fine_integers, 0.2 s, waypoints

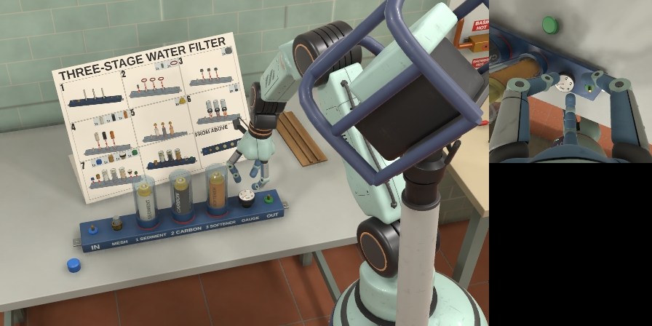R 369 -305 98, 14 9 -99, -91 -38 -17, 38, tips 0 -27 145, 23 13 145, -22 13 145. Base. Camera -3 930 1266, 22 -72 -65, -95 -30 1
36882,-30479,9827,-24894,16456,-1010,3751,0,-2738,14523,2341,1340,14459,-2245,1296,14479,0,0,0

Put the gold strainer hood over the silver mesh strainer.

37094,-33941,10510,-25947,16828,-300,4685,0,-3133,14692,2723,1551,14713,-2768,1547,14611,-2,-4,0
